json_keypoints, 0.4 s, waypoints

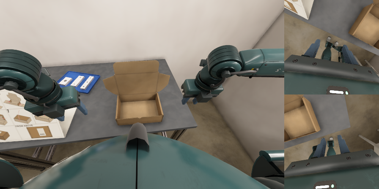R 359 -208 225, 17 -1 -98, -1 -100 1, 36. L 303 237 243, 11 3 -99, 28 -96 0, 68. Base. Head -2 50. Camera 106 -3 573, 65 -2 -76, -3 -100 0
{"right": {"points": [338.2, -207.5, 343.5, 359.4, -180.4, 225.2, 358.6, -236.5, 225.5]}, "left": {"points": [288.7, 233.0, 362.3, 315.0, 194.5, 243.3, 290.0, 278.9, 243.0]}, "base": [0.0, 0.0, 0.000], "head": [-0.034, 0.866]}

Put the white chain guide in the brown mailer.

{"right": {"points": [338.4, -206.9, 343.7, 359.5, -179.9, 225.3, 358.7, -236.1, 225.7]}, "left": {"points": [288.8, 233.3, 362.2, 315.1, 194.8, 243.2, 290.1, 279.2, 242.9]}, "base": [-2.5, 51.3, -0.112]}
